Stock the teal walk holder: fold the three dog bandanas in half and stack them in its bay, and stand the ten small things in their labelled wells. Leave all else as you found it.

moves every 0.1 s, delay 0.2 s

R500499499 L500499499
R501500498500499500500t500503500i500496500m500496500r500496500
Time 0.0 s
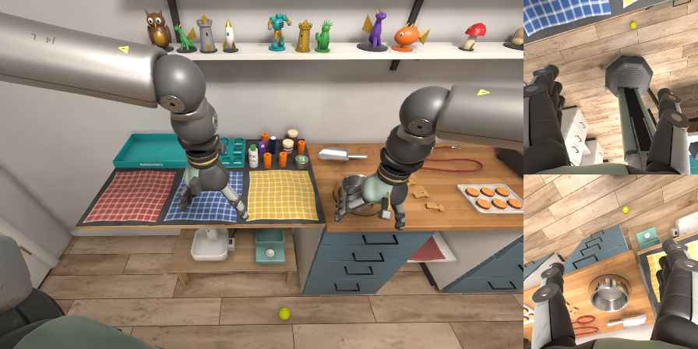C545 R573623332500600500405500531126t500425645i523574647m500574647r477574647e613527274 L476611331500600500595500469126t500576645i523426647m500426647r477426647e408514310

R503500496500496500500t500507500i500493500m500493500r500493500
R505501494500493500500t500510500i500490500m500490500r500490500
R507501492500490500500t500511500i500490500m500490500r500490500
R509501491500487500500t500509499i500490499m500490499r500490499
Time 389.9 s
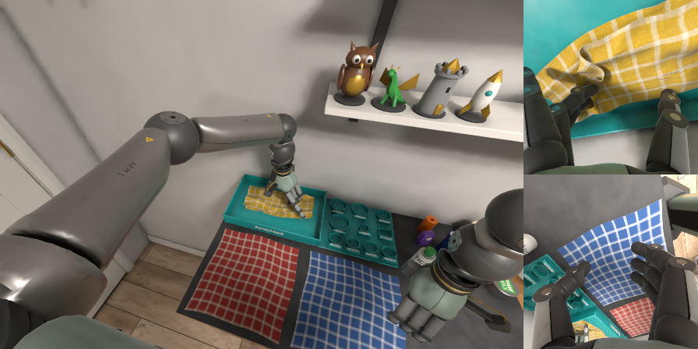C545 R582636284499600498436498423054t500463645i523535647m500535647r477535647e639540246 L523659379510599505426504567087t500579644i523402633m500475647r477464649e461564333

Li500497497m500494500r500496498
Lt500498501m500490501r500491499
Lr500490499
Lt500497501m500490501r500490499
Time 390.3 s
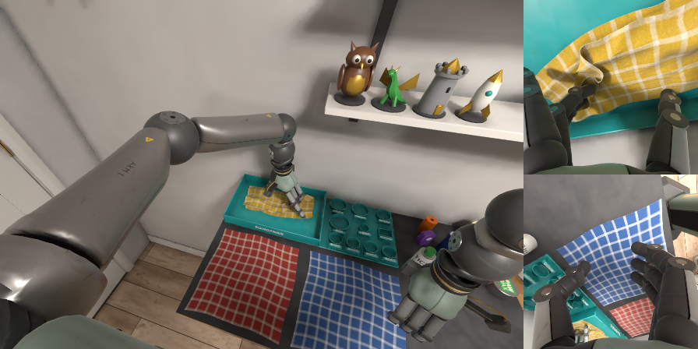C545 R582636284499600498436498423054t500463645i523535647m500535647r477535647e639540246 L523659379510599505426504567090t500579644i523402633m500472647r477457648e461564333

Lm500490501r500491499
Lm500490501r500493499
Lt500496501m500490500
Lm500490500
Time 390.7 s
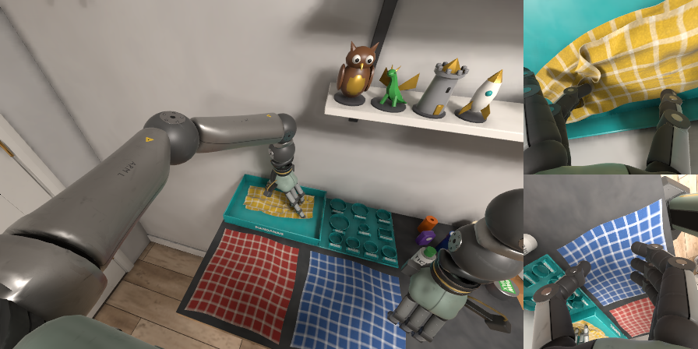C545 R582636284499600498436498423054t500463645i523535647m500535647r477535647e639540246 L523659379510599505426504567095t500579643i523402633m500466647r477448647e461564333

Lm500490500
Lm500490500
Lt500497502m500490500
Lm500490500
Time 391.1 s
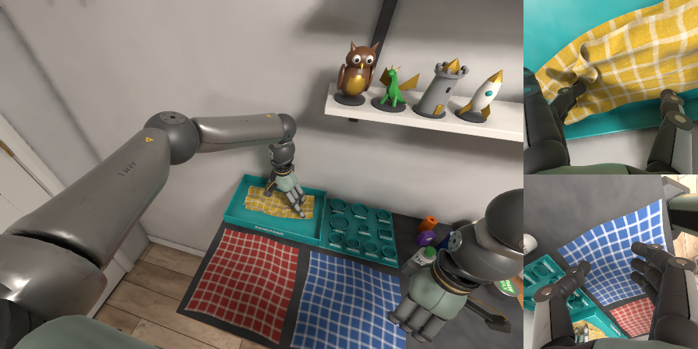C545 R582636284499600498436498423054t500463645i523535647m500535647r477535647e639540246 L523660379510599505426504567103t500579643i523402633m500458647r477443647e461564333

Lm500491500
Lm500493500
Lm500494500
Lm500495500
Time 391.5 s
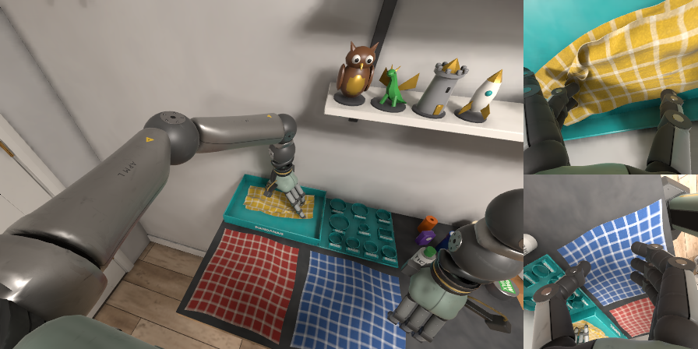C545 R582636284499600498436498423054t500463645i523535647m500535647r477535647e639540246 L523660379510599505426504567113t500579643i523402633m500448647r477443647e461564333

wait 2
Lr500496500
Lr500501501
Lr500501501
Lr500500501
Lm500498501
hold
Lr500498500
Lm500497500
Lm500496500
Lr500498500
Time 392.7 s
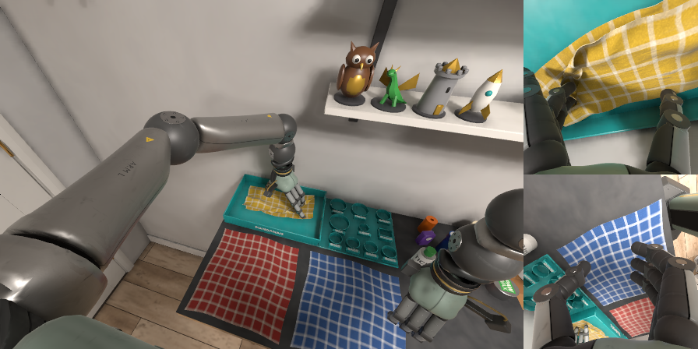C545 R582636284499600498436498423054t500463645i523535647m500535647r477535647e639540246 L523660379510599505426504567117t500579643i523402633m500444648r477440648e461564333

Lm500496500
Lm500496500
Lm500496500r500498500
Lm500493498r500495499
Lm500494499r500497500
Lr500497500
Lr500498500
Lm500497500r500497500
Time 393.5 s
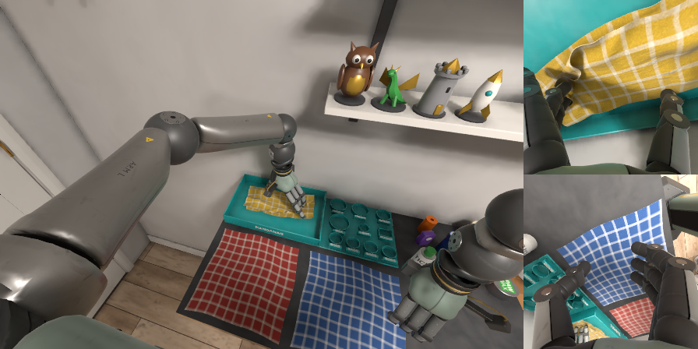C545 R582636284499600498436498423054t500463645i523535647m500535647r477535647e639540246 L523660379510599505426504567125t500579643i523402633m500437647r477434647e461564333

Lm500497500r500497500
Lm500497500r500497500
Lm500497499r500497499
Lm500496500r500496499
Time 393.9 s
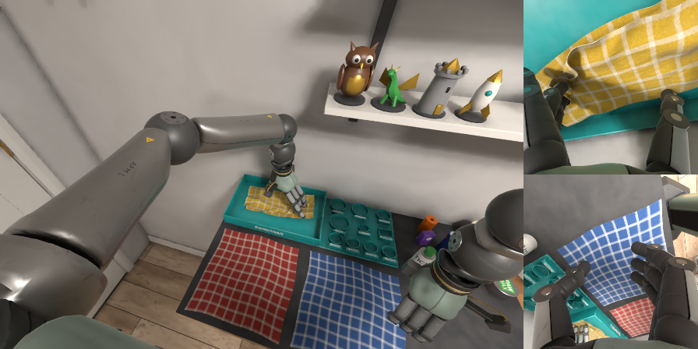C545 R582636284499600498436498423054t500463645i523535647m500535647r477535647e639540246 L523660379510599506426503567126t500580643i523402633m500434647r477430647e461564333

Lr500496499
hold
Lm500496499r500497499
Lm500495499
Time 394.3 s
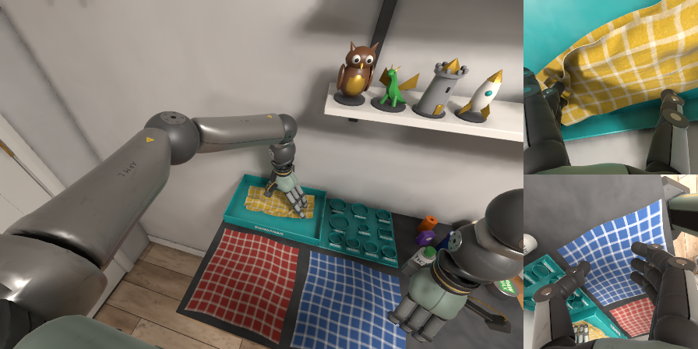C545 R582636284499600498436498423054t500463645i523535647m500535647r477535647e639540246 L523660379510599506426503567126t500580643i523402633m500429647r477425646e461564333

Lm500495498
Lm500495498
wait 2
L499500499499500499500
L499499498t500497501
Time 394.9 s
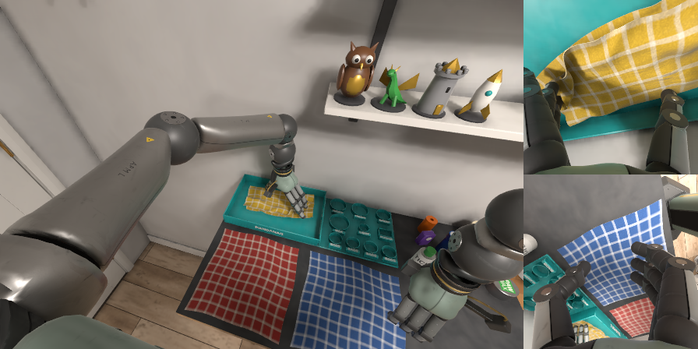C545 R582636284499600498436498423054t500463645i523535647m500535647r477535647e639540246 L523660379509599506426503567126t500580643i523402633m500422645r477424646e461564333

L499496498498500498500
L498492498t500498501
L498489498t500498501
L499488498
L499489499
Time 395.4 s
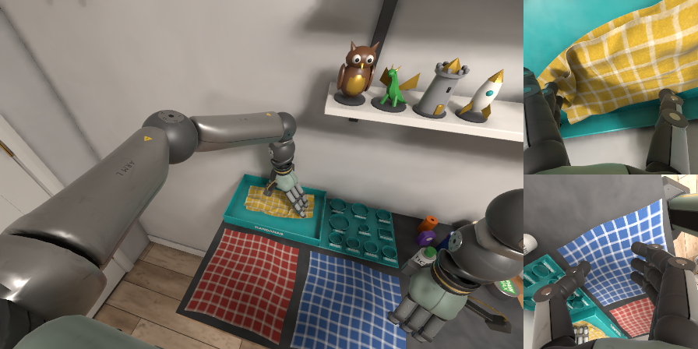C545 R582636284499600498436498423054t500463645i523535647m500535647r477535647e639540246 L523658379511599504426505567126t500577644i523402633m500422645r477424646e460563333

L499493499
L499497499
hold
hold
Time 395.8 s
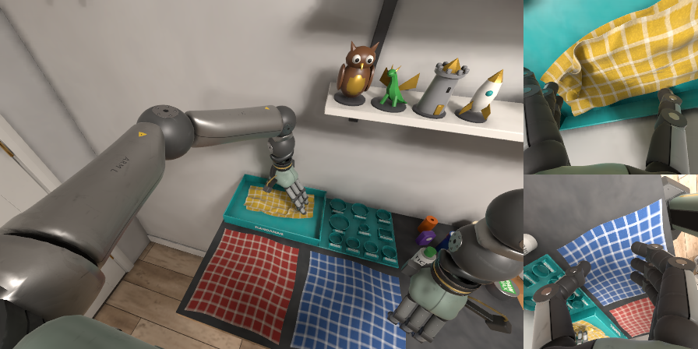C545 R582636284499600498436498423054t500463645i523535647m500535647r477535647e639540246 L523654379511599504426505567126t500576645i523402633m500422645r477424646e459561333

hold
L499497499501500500500
L499495499501500501500
L499495500501500501500
L500496499
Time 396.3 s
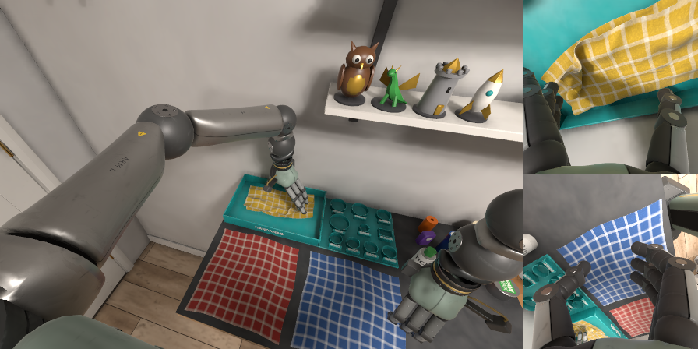C545 R582636284499600498436498423054t500463645i523535647m500535647r477535647e639540246 L523653379511599505426505567126t500576645i523401633m500422645r477424646e459561333

L500497499
hold
hold
Lt500507497m500502501r500502501
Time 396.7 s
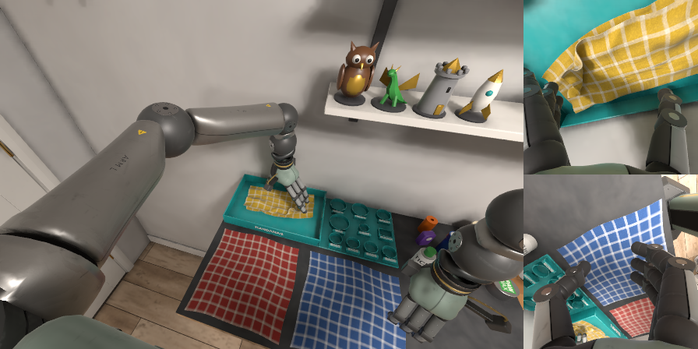C545 R582636284499600498436498423054t500463645i523535647m500535647r477535647e639540246 L523652379510599505426504567126t500576645i523401633m500422645r477424646e459560333

Lt500506497m500503501r500503501
Lt500507496m500510504r500510504
Lt500507496m500510504r500510504
Lm500510503r500510503
Lt500504497m500510503r500510503
Lt500503498m500510503r500510503
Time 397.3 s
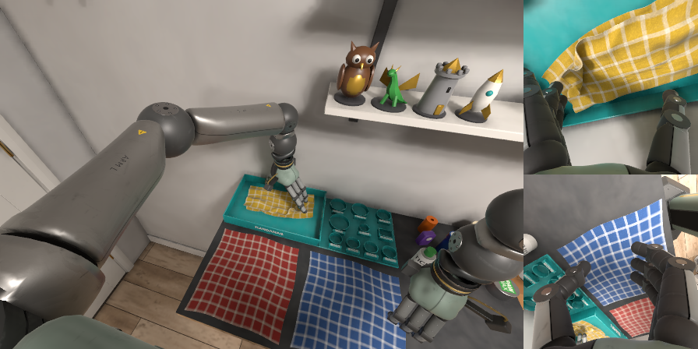C545 R582636284499600498436498423054t500463645i523535647m500535647r477535647e639540246 L523652379510599505426504567126t500583641i523401633m500429648r477431648e459560333

Lm500510502r500510502
Lt500501500m500510502r500510502
Lt500501500m500510502r500510502
Lt500501499m500510501r500510501
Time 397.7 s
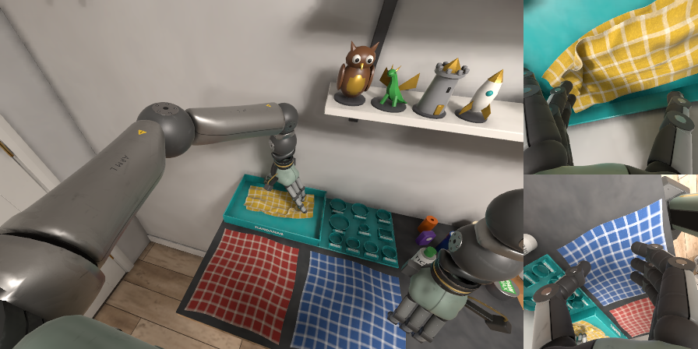C545 R582636284499600498436498423054t500463645i523535647m500535647r477535647e639540246 L523652379510599505426504567126t500587639i523401633m500441651r477442652e459560333

Lt500502499m500510501r500508501
Lt500501499m500509501
L500499498501501500500t500499500m500508500r500505500
L502499497501502500500t500499500
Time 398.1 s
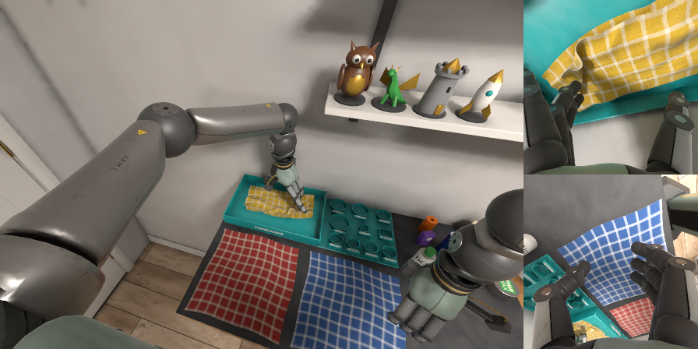C545 R582636284499600498436498423054t500463645i523535647m500535647r477535647e639540246 L523652379510599505426504567120t500588638i523401633m500451652r477453653e459560333

L504499495500503500500t500498501m500504499
L507499493499504500500t500497502m500504499r500502499
L508499493500505500500t500496502m500504499r500502499
L509499492500505500500m500504499r500502499
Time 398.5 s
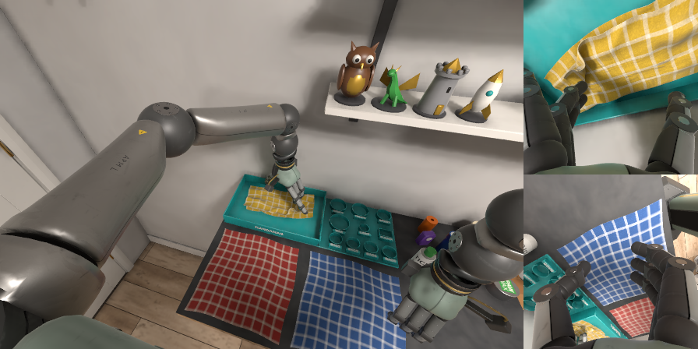C545 R582636284499600498436498423054t500463645i523535647m500535647r477535647e639540246 L525652378510599506428503569110t500588638i523401633m500460652r477458653e460560333

L510499491500506500500m500504499r500503499
L509499491500506500500t500497501m500504499r500504499
L508499492500505500500t500496502m500504499r500504499
L507499494500504500500t500496502m500503499r500504499
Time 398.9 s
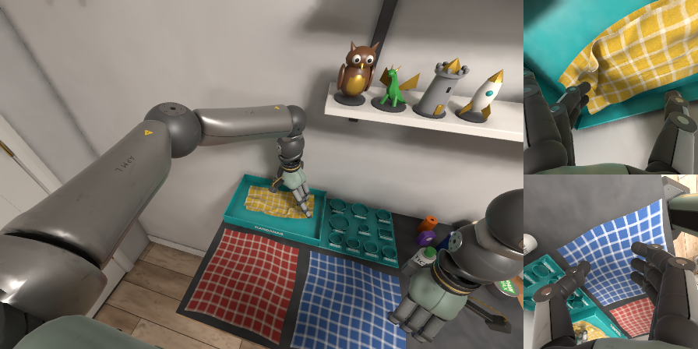C545 R582636284499600498436498423054t500463645i523535647m500535647r477535647e639540246 L529652375510599504433504575102t500584640i523401632m500465651r477461652e463559332

L505499495500504500500t500496502m500503499r500504499
L503499496t500496501m500503499r500504499
Lt500497501m500503499r500503499
Lt500497501m500503499r500503499
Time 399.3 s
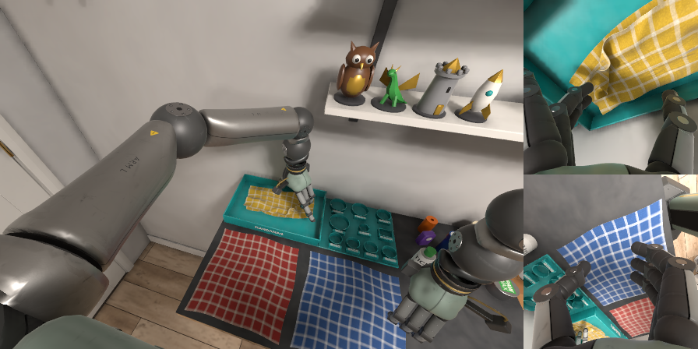C545 R582636284499600498436498423054t500463645i523535647m500535647r477535647e639540246 L533652372510599504439503579094t500580642i523401632m500469650r477466651e466559332

Lt500496501m500503499r500503499
Lt500495501m500502499r500503499
Lt500495501m500502499r500503499
Lt500495501m500502498
Lt500494501m500502498r500502498
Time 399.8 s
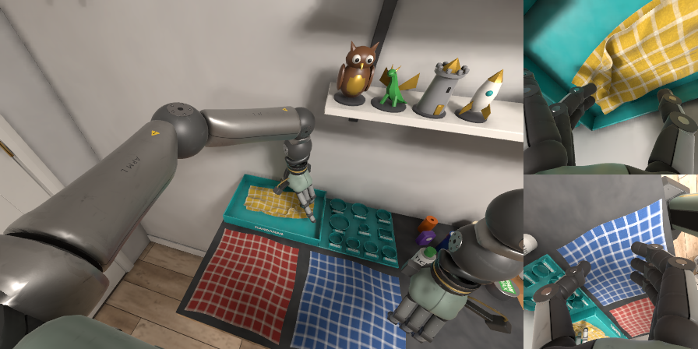C545 R582636284499600498436498423054t500463645i523535647m500535647r477535647e639540246 L533652372510599503439503579084t500575644i523401632m500473648r477470649e466559332

Lt500494501r500502499
Lt500494501r500502499
L499500499t500493501r500502499
Lt500493500i500497497
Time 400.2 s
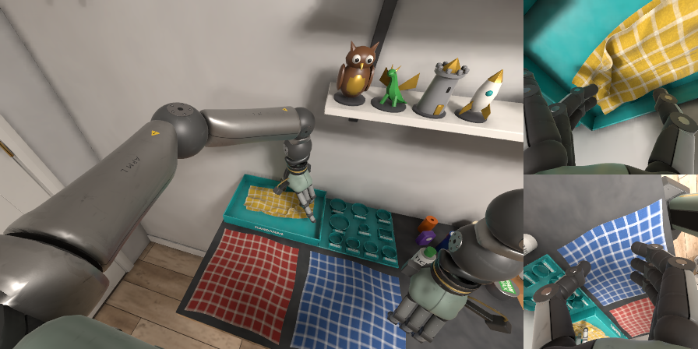C545 R582636284499600498436498423054t500463645i523535647m500535647r477535647e639540246 L533652372510599503439504579075t500568645i523401632m500475646r477473648e466559332

L498501499t500493500
L498503500t500493499
L498504501t500495500
L498505501i500497497
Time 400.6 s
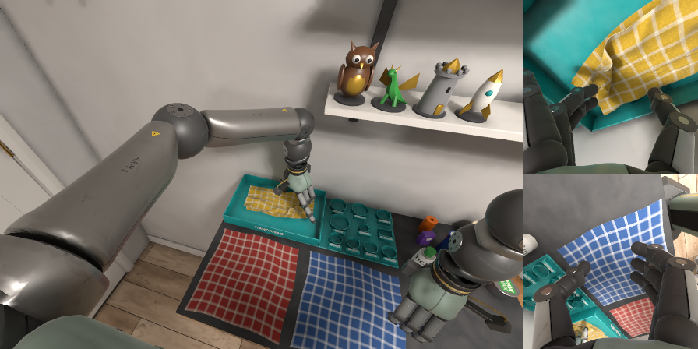C545 R582636284499600498436498423054t500463645i523535647m500535647r477535647e639540246 L533653372510599503439504579067t500560645i523401633m500475646r477475647e466560332

L497506501t500498500
L497507501500501500500
L497506501i500497497
L497506501
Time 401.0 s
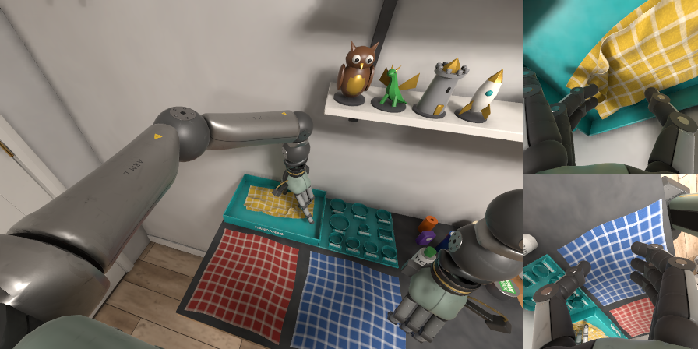C545 R582636284499600498436498423054t500463645i523535647m500535647r477535647e639540246 L532656373510599503439504579063t500557645i523402633m500475646r477475647e466561332

L497505501
L498503501i500497497
L498501500
hold
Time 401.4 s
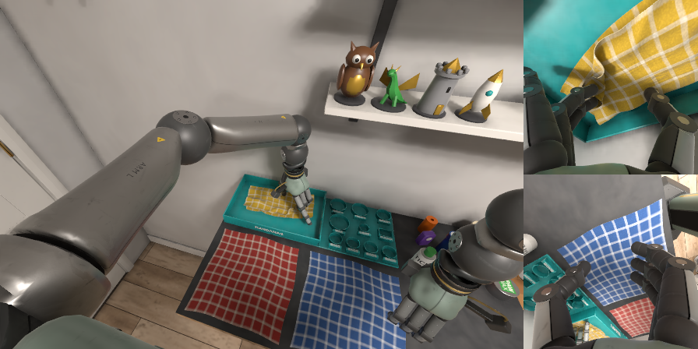C545 R582636284499600498436498423054t500463645i523535647m500535647r477535647e639540246 L532658374510599503440504580063t500556645i523404634m500475646r477475647e467563332

L499500499i500496497
hold
hold
Li500497497
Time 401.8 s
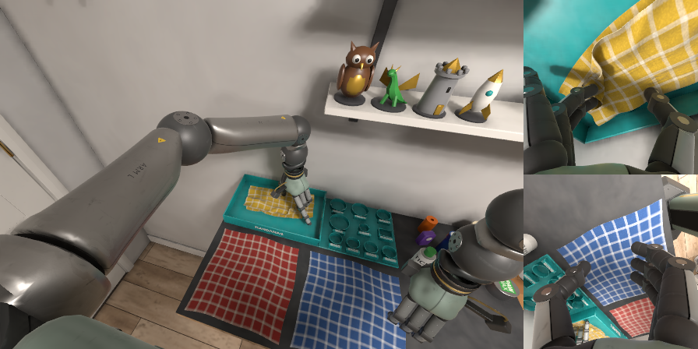C545 R582636284499600498436498423054t500463645i523535647m500535647r477535647e639540246 L532659374510599503440504580063t500556645i523403635m500475646r477475647e467563332

L498500499i500497497
L499502499i500497497
L499504499i500497497
L499504499
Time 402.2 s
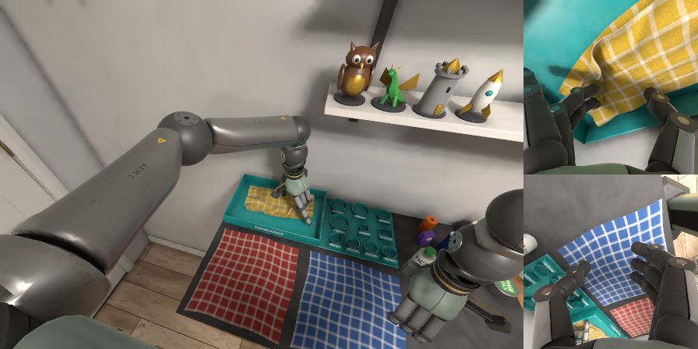C545 R582636284499600498436498423054t500463645i523535647m500535647r477535647e639540246 L532659374510599503440504580063t500556645i523402633m500475646r477475647e467563331

L499505499
L499504499t500501501
Lt500502501i500497497
hold
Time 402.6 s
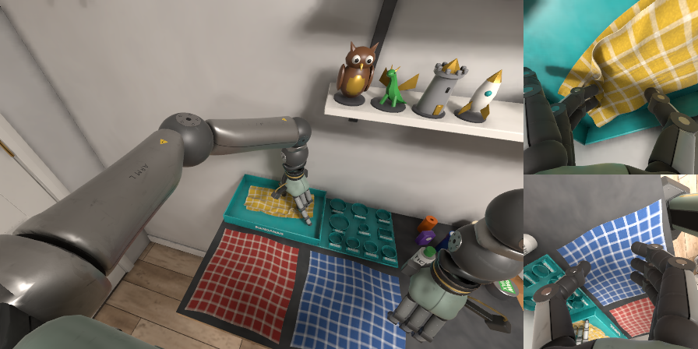C545 R582636284499600498436498423054t500463645i523535647m500535647r477535647e639540247 L532660375510599504440503580063t500556645i523403634m500476646r477475647e468564332

Lt500502501
Li500496497
Lt500499500
hold
Lt500498499i500497497
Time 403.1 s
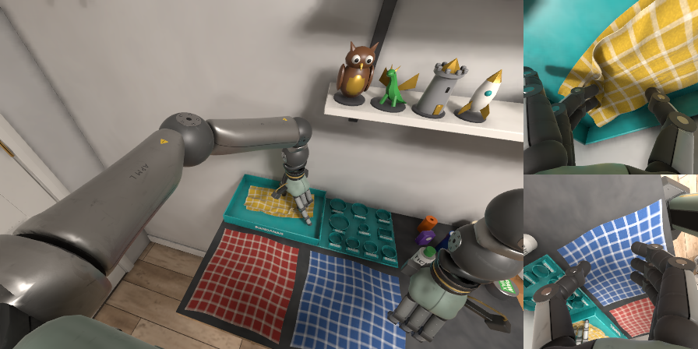C545 R582636284499600498436498423054t500463645i523535647m500535647r477535647e639540247 L532660375510599504440502580064t500558646i523404635m500476646r477475647e468564332

Li500497497
Li500497497
Li500497497
L498504499500499500500
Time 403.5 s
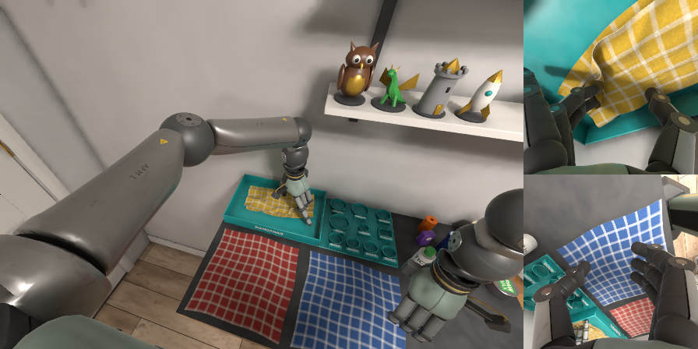C545 R582636284499600498436498423054t500463645i523535647m500535647r477535647e639540246 L532660375510599504440503580063t500557645i523402633m500476646r477475647e468564332

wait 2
Li500497497m500491501r500494500
Lr500490501
Lm500490501
L498503498i500497497m500490501r500490501
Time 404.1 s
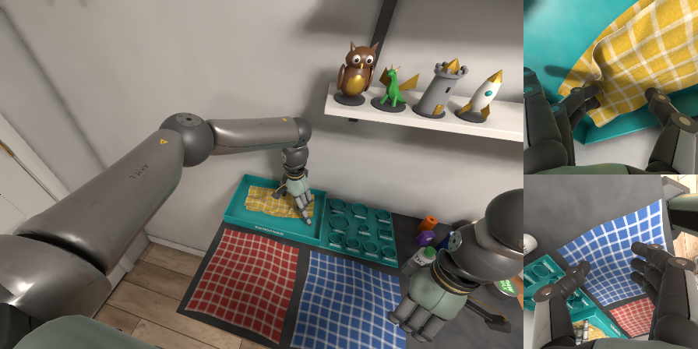C545 R582636284499600498436498423054t500463645i523535647m500535647r477535647e639540246 L532660375510599504439503579063t500557644i523403634m500476645r477475647e468564332

Lt500499501m500490501r500490501
Lm500490501r500490500
Li500496497m500490501r500490500
Lt500499501m500490501r500490500
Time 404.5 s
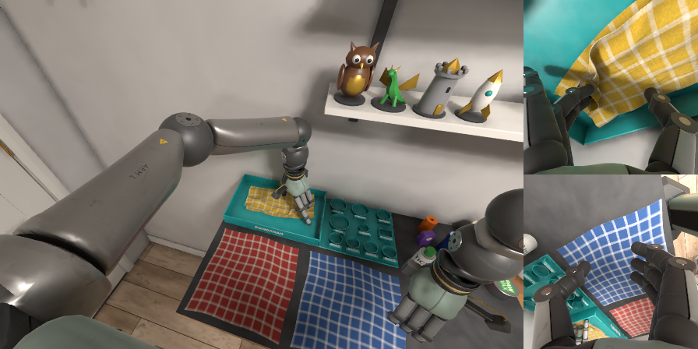C545 R582636284499600498436498423054t500463645i523535647m500535647r477535647e639540246 L532660375510599505439502579070t500556644i523404635m500469645r477463648e468564332

Lm500490500r500490499
Lt500498501i500497497m500490500r500491499
Lt500497501i500497497m500490500r500492499
Lt500495501i500497497m500491500r500494499
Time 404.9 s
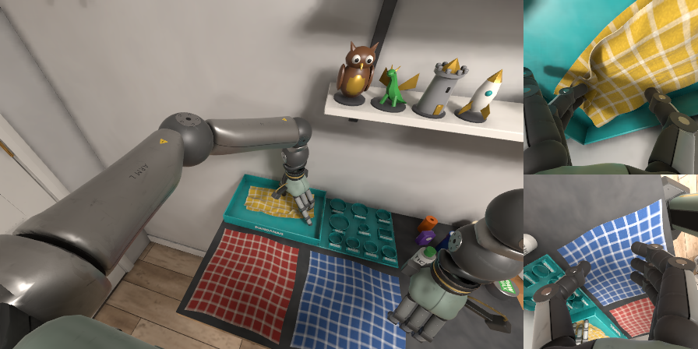C545 R582636284499600498436498423054t500463645i523535647m500535647r477535647e639540246 L532660375510599505439502579079t500557645i523401633m500460646r477451648e468564332

Lt500494501i500497497r500493499
Lt500492500m500498501r500499501
Lt500493500r500500501
Lt500494500i500497497m500500501r500500501
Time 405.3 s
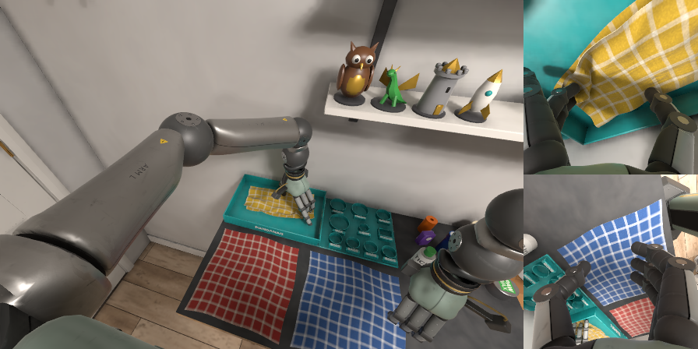C545 R582636284499600498436498423054t500463645i523535647m500535647r477535647e639540246 L532660375509599505439501579089t500557645i523402633m500450646r477444647e468564332

Lt500495500m500499501r500498501
Lm500498501
Li500496497r500498500
Lt500497499m500497501r500497500
Lr500496500
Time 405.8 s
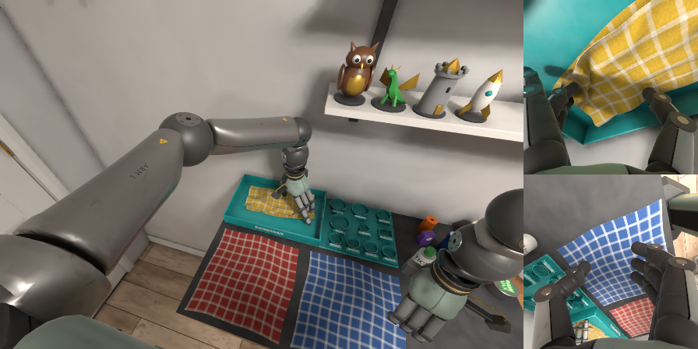C545 R582636284499600498436498423054t500463645i523535647m500535647r477535647e639540246 L532659375509599505439502579087t500553645i523404635m500449647r477440648e468564332

Lt500498499i500497497m500497501
Lt500497499i500497497m500497501r500497500
Lt500496499i500497497m500497500r500496499
Lt500496499i500497497m500497500
